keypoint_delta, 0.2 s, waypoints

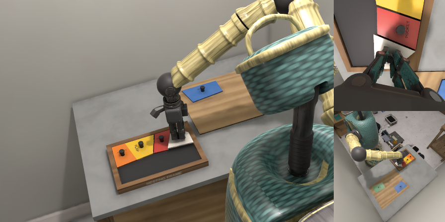R -109 1064 1145, 1 100 0, 3 0 100, 15. Camera 1129, -9 64 77, 99 14 0

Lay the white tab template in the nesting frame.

R501502499498499515497499486
